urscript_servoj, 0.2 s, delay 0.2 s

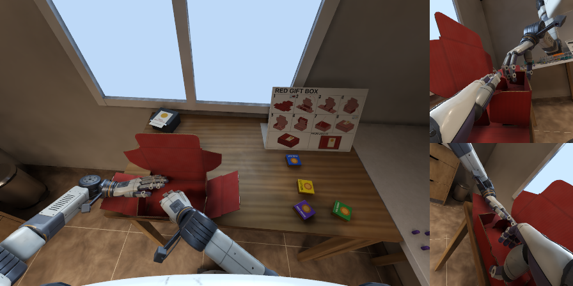R joints -1 2 -57 110 -13 -58 16, 341 148 76, 18 16 -97, 72 65 24, 53, tips 16 12 125, 21 80 126, 4 80 126, -13 80 122, -28 82 110. L joints 14 46 -36 64 134 -79 -93, 398 249 31, -24 -66 -71, -35 74 -57, 29, tips 55 -104 74, 27 -143 97, 4 -154 102, -17 -145 98, -40 -124 84. Torso joints 841. Base. Head 0 50. Camera 124 -1 709, 65 0 -76, 0 -100 0
servoj([-0.0230, 0.0395, -0.9901, 1.9264, -0.2280, -1.0204, 0.2856]) # right
rq_move(114) # right
set_thumb([0.016, 0.012, 0.125]) # right
set_index([0.021, 0.080, 0.126]) # right
set_middle([0.004, 0.080, 0.126]) # right
set_ring([-0.013, 0.080, 0.122]) # right
set_little([-0.028, 0.082, 0.110]) # right
servoj([0.2521, 0.7968, -0.6295, 1.1203, 2.3468, -1.3848, -1.6144]) # left
rq_move(177) # left
set_thumb([0.055, -0.104, 0.074]) # left
set_index([0.027, -0.143, 0.097]) # left
set_middle([0.004, -0.154, 0.102]) # left
set_ring([-0.017, -0.145, 0.098]) # left
set_little([-0.040, -0.124, 0.084]) # left
set_torso([0.841])
set_base([0.000, 0.000, 0.0000])
set_head([0.0001, 0.8715])

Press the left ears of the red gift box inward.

servoj([0.0055, 0.0098, -0.9841, 1.8915, -0.2151, -1.0267, 0.2788]) # right
rq_move(124) # right
set_thumb([0.015, 0.015, 0.125]) # right
set_index([0.021, 0.079, 0.126]) # right
set_middle([0.003, 0.080, 0.126]) # right
servoj([0.2708, 0.7789, -0.6474, 1.0737, 2.3413, -1.4069, -1.5890]) # left
rq_move(178) # left
set_thumb([0.056, -0.104, 0.074]) # left
set_index([0.027, -0.143, 0.096]) # left
set_middle([0.004, -0.153, 0.102]) # left
set_ring([-0.018, -0.145, 0.098]) # left
set_little([-0.043, -0.120, 0.089]) # left
set_base([0.000, 0.000, -0.0001])
